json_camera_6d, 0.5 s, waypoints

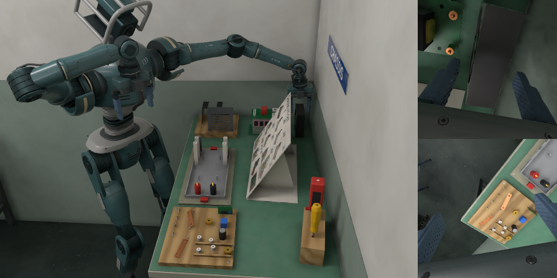R -239 -98 1349, 5 86 51, 72 -39 58, 110. L 427 -138 1930, 12 86 50, 98 -4 -17, 66. Base. Camera 995, -4 -86 -51
{"right": {"position": [-0.239, -0.098, 1.349], "rotation": [-0.696, -0.341, 0.632, 0.717, -0.386, 0.581], "gripper": 0.110}, "left": {"position": [0.427, -0.138, 1.930], "rotation": [0.124, -0.514, 0.849, 0.985, -0.042, -0.169], "gripper": 0.066}, "base": [0.000, 0.000, 0.000]}

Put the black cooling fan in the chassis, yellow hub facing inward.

{"right": {"position": [-0.240, -0.098, 1.349], "rotation": [-0.696, -0.341, 0.632, 0.717, -0.385, 0.581], "gripper": 0.110}, "left": {"position": [0.428, -0.119, 1.941], "rotation": [0.124, -0.513, 0.849, 0.985, -0.042, -0.170], "gripper": 0.066}, "base": [0.000, 0.000, 0.000]}
